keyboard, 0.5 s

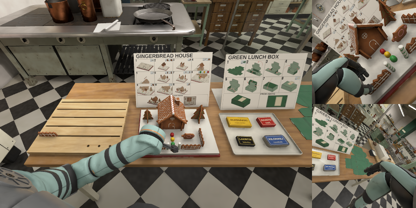R 500 210 134, -1 100 -1, 73 1 68, 81, tips 13 -10 103, 18 89 104, 3 90 105. L -16 559 324, -4 100 -2, 1 -2 -100, 19, tips 13 -24 104, 18 -55 106, 4 -55 105. Base. Camera 1487, -1 71 70, 100 1 0

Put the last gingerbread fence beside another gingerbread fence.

R> a1 L> a104 r7 w15 k6
